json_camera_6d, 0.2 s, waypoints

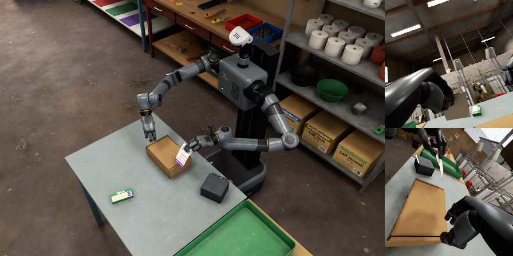R -231 50 1812, 1 72 70, 20 68 -70, 28, tips 17 25 124, 26 69 125, 6 69 125, -13 41 66. L -25 111 1660, -78 58 23, 41 20 89, 0, tips 16 -41 123, 24 -52 125, 6 -56 123, -14 -42 57. Base. Camera 1450, 0 -72 -70
{"right": {"position": [-0.231, 0.050, 1.812], "rotation": [0.979, -0.145, 0.141, 0.202, 0.682, -0.703], "gripper": 0.028, "thumb": [0.017, 0.025, 0.124], "index": [0.026, 0.069, 0.125], "middle": [0.006, 0.069, 0.125], "ring": [-0.013, 0.041, 0.066]}, "left": {"position": [-0.025, 0.111, 1.660], "rotation": [-0.463, -0.793, 0.396, 0.413, 0.202, 0.888], "gripper": 0.000, "thumb": [0.016, -0.041, 0.123], "index": [0.024, -0.052, 0.125], "middle": [0.006, -0.056, 0.123], "ring": [-0.014, -0.042, 0.057]}, "base": [0.000, 0.000, 0.000]}

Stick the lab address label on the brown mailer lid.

{"right": {"position": [-0.231, 0.050, 1.814], "rotation": [0.982, -0.132, 0.133, 0.187, 0.682, -0.707], "gripper": 0.027, "thumb": [0.017, 0.025, 0.124], "index": [0.026, 0.069, 0.125], "middle": [0.006, 0.069, 0.124], "ring": [-0.013, 0.041, 0.066]}, "left": {"position": [-0.072, 0.090, 1.696], "rotation": [-0.455, -0.794, 0.403, 0.422, 0.206, 0.883], "gripper": 0.000, "thumb": [0.019, -0.055, 0.118], "index": [0.023, -0.041, 0.121], "middle": [0.006, -0.052, 0.121], "ring": [-0.014, -0.042, 0.057]}, "base": [0.000, 0.000, 0.001]}
